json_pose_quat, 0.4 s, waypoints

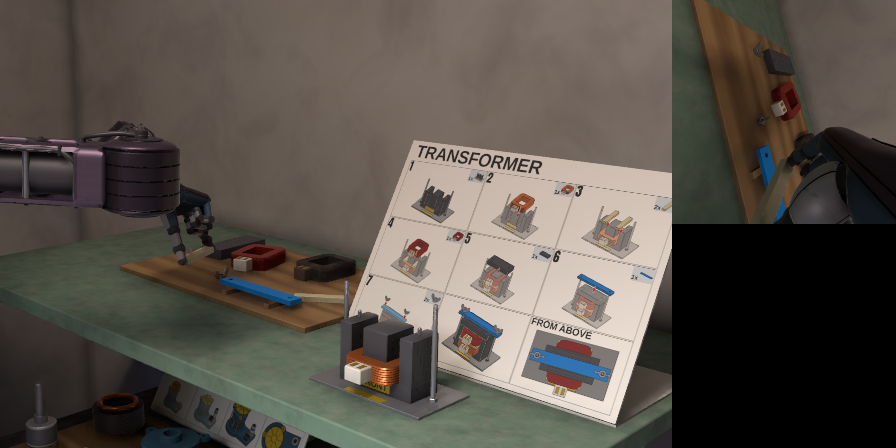R 499 -78 89, 25 -31 -91, 79 61 1, 54, tips 13 -6 105, 13 83 106, 5 38 53, -8 35 47, -18 35 43. Base. Camera -58 -1426 454, 50 84 -22, 86 -51 1
{"arm": {"position": [0.499, -0.078, 0.089], "rotation": [0.187, 0.431, 0.878, -0.087], "gripper": 0.054, "thumb": [0.013, -0.006, 0.105], "index": [0.013, 0.083, 0.106], "middle": [0.005, 0.038, 0.053], "ring": [-0.008, 0.035, 0.047], "little": [-0.018, 0.035, 0.043]}, "base": [0.000, 0.000, 0.000]}

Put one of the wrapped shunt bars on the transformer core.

{"arm": {"position": [0.497, -0.185, 0.102], "rotation": [0.181, 0.470, 0.858, -0.098], "gripper": 0.039, "thumb": [0.012, 0.008, 0.107], "index": [0.013, 0.067, 0.108], "ring": [-0.009, 0.036, 0.047], "little": [-0.018, 0.034, 0.043]}, "base": [0.000, 0.000, -0.001]}
